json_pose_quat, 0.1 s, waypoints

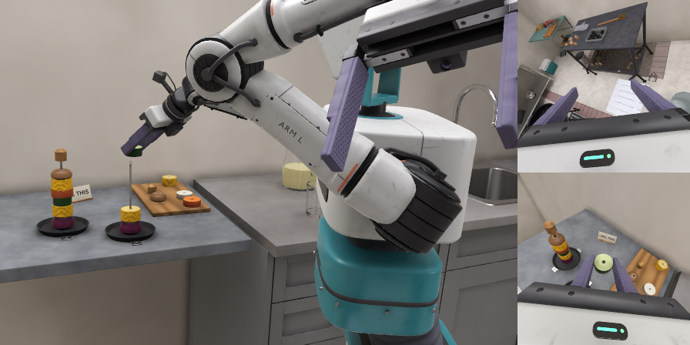R 589 -435 200, 67 -36 -65, -47 -88 0, 42. L 132 486 423, 24 72 -66, 78 -55 -31, 128. Base. Camera 243 891 494, 1 -97 -25, -100 -3 6
{"right": {"position": [0.589, -0.435, 0.200], "rotation": [0.101, 0.883, -0.219, 0.403], "gripper": 0.042}, "left": {"position": [0.132, 0.486, 0.423], "rotation": [0.308, -0.834, -0.364, -0.277], "gripper": 0.128}, "base": [0.000, 0.000, 0.000]}

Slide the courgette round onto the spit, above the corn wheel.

{"right": {"position": [0.577, -0.363, 0.218], "rotation": [0.077, 0.895, -0.170, 0.405]}, "left": {"position": [0.131, 0.487, 0.424]}, "base": [0.000, 0.000, 0.001]}
